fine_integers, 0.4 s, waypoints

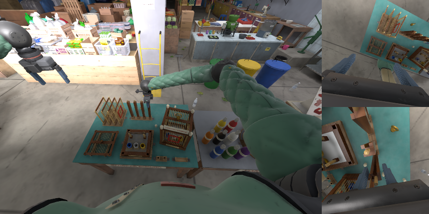R 795 27 971, 0 0 -100, 99 -16 0, 40. L 676 491 1339, 0 0 -100, 0 -100 0, 110. Base. Head -7 49. Camera 143 -3 1680, 65 -8 -76, -12 -99 0
79548,2657,97081,-23953,-20310,71,3961,67558,49083,133907,31402,1,-32,11000,0,0,0,-1195,8495

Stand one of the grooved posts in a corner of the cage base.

79582,2670,95700,-23963,-20319,34,3961,67597,49088,133869,31411,1,-48,11000,8,-15,-2,-1169,8488
